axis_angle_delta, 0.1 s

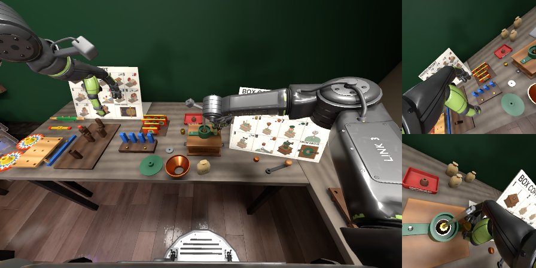R 553 -73 114, 0 -1 -100, 87 -49 1, 25, tips 13 26 124, 24 67 125, 6 65 124, -10 40 60, -21 39 55. L 458 289 323, 0 0 -100, -100 2 0, 75, tips 15 -2 125, 24 -92 125, 7 -92 126, -10 -40 66, -21 -39 60. Base. Head 0 47. Camera 103 3 559, 69 0 -73, 0 -100 0

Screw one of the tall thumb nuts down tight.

right position: -0.1 0.0 -0.1; rotation: 0.00 0.02 1.00 28.6; gripper: 2.6; thumb: 0.0 -0.1 0.0; index: 0.0 0.0 0.0; middle: 0.0 0.1 0.0; ring: 0.0 0.0 -0.1; little: 0.1 0.0 0.0
left position: 0.0 0.0 0.0; gripper: 7.5; thumb: 0.0 0.0 0.0; middle: 0.0 -0.1 0.0; ring: 0.0 0.0 0.0; little: 0.0 0.0 0.0
base: 0.0 0.0 0.0
